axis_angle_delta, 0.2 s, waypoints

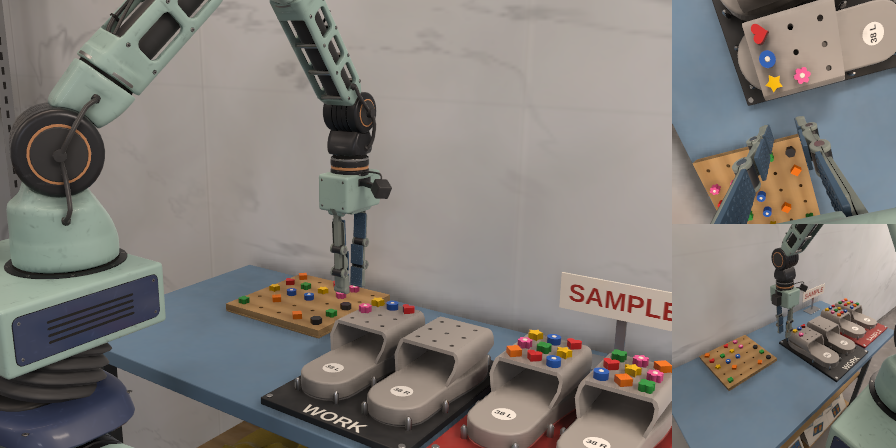R 493 -106 122, -1 -1 -100, -100 -1 1, 33. Base. Camera -497 -849 536, 76 60 -25, 61 -79 -1

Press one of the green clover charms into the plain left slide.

position: 2.3 3.6 -1.7; rotation: 0.20 -0.95 0.24 0.2
base: 0.0 0.0 0.0
